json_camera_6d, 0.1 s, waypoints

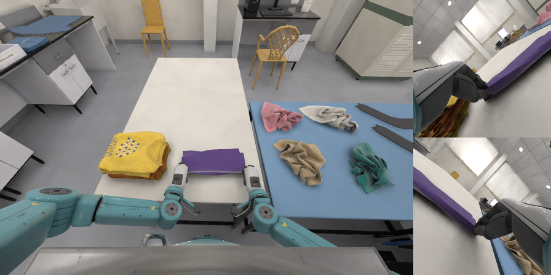R 166 153 664, 2 6 100, 3 -100 6, 0, tips 17 41 124, 21 51 126, 4 42 123. L -92 145 671, 3 5 100, -4 100 -5, 0, tips 12 -41 124, 22 -48 125, 5 -49 125. Base. Head 0 52. Camera 1447, 0 -62 -79
{"right": {"position": [0.166, 0.153, 0.664], "rotation": [-0.999, -0.030, 0.022, 0.032, -0.998, 0.055], "gripper": 0.000, "thumb": [0.017, 0.041, 0.124], "index": [0.021, 0.051, 0.126], "middle": [0.004, 0.042, 0.123]}, "left": {"position": [-0.092, 0.145, 0.671], "rotation": [0.999, 0.034, -0.028, -0.035, 0.998, -0.054], "gripper": 0.000, "thumb": [0.012, -0.041, 0.124], "index": [0.022, -0.048, 0.125], "middle": [0.005, -0.049, 0.125]}, "base": [0.000, 0.000, 0.000], "head": [0.000, 0.906]}

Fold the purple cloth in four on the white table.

{"right": {"position": [0.166, 0.149, 0.663], "rotation": [-0.999, -0.031, 0.022, 0.032, -0.998, 0.061], "gripper": 0.000, "thumb": [0.019, 0.074, 0.106], "index": [0.018, 0.028, 0.113], "middle": [0.005, 0.035, 0.118]}, "left": {"position": [-0.092, 0.141, 0.670], "rotation": [0.999, 0.032, -0.031, -0.034, 0.998, -0.057], "gripper": 0.000, "thumb": [0.020, -0.075, 0.106], "index": [0.017, -0.024, 0.111], "middle": [0.005, -0.037, 0.118]}, "base": [0.000, -0.001, 0.001], "head": [-0.002, 0.906]}
